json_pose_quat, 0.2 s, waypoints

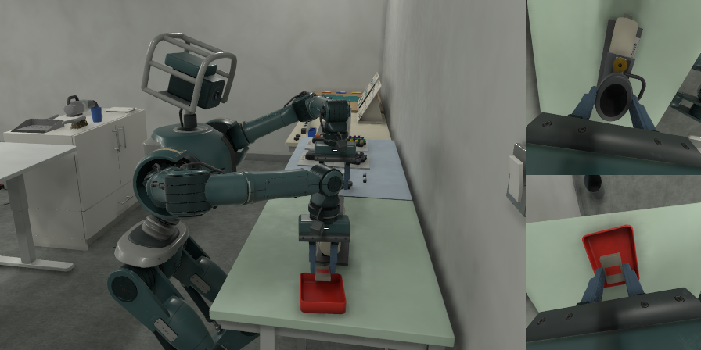R 452 -295 80, 1 -1 -100, -99 -16 -1, 33. L 448 12 178, 2 0 -100, -100 -4 -2, 54. Base. Camera 537 -1246 598, -22 93 -30, 97 23 0
{"right": {"position": [0.452, -0.295, 0.080], "rotation": [0.000, -0.761, 0.648, -0.006], "gripper": 0.033}, "left": {"position": [0.448, 0.012, 0.178], "rotation": [0.006, -0.721, 0.693, -0.006], "gripper": 0.054}, "base": [0.000, 0.000, 0.000]}

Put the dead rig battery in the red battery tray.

{"right": {"position": [0.451, -0.294, 0.048], "rotation": [0.001, -0.761, 0.648, -0.005], "gripper": 0.029}, "left": {"rotation": [0.003, -0.721, 0.693, 0.002], "gripper": 0.070}, "base": [0.000, 0.000, 0.001]}
